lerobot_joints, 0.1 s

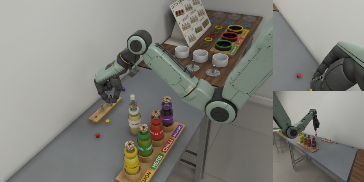R joints -16 16 113 10 -92 -13, 598 204 204, 2 0 -100, 84 54 1, 1, tips 19 40 148, 22 65 150, 8 54 76, -14 52 68. Torso joints 763. Base. Camera -27 702 810, 56 -58 -59, -75 -66 -6
{"j1.pos": -16.0, "j2.pos": 16.0, "j3.pos": 112.9, "j4.pos": 9.7, "j5.pos": -92.3, "j6.pos": -13.3, "grip.pos": 1, "thumb_x.pos": 19.5, "thumb_y.pos": 40.0, "thumb_z.pos": 148.3, "index_x.pos": 22.0, "index_y.pos": 65.4, "index_z.pos": 150.1, "middle_x.pos": 8.2, "middle_y.pos": 54.4, "middle_z.pos": 75.8, "ring_x.pos": -13.5, "ring_y.pos": 52.0, "ring_z.pos": 67.7, "t1.pos": 763.2, "forward.pos": 0.0, "left.pos": 0.0, "turn_left.pos": 0.0}

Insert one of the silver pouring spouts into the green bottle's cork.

{"j1.pos": -17.5, "j2.pos": 13.3, "j3.pos": 121.7, "j4.pos": 11.2, "j5.pos": -99.5, "j6.pos": -13.3, "grip.pos": 0, "thumb_x.pos": 20.7, "thumb_y.pos": 50.8, "thumb_z.pos": 145.4, "index_x.pos": 24.0, "index_y.pos": 53.4, "index_z.pos": 145.9, "middle_x.pos": 8.2, "middle_y.pos": 54.0, "middle_z.pos": 75.9, "ring_x.pos": -13.5, "ring_y.pos": 52.1, "ring_z.pos": 67.7, "t1.pos": 763.1, "forward.pos": -0.1, "left.pos": 0.0, "turn_left.pos": 0.0}
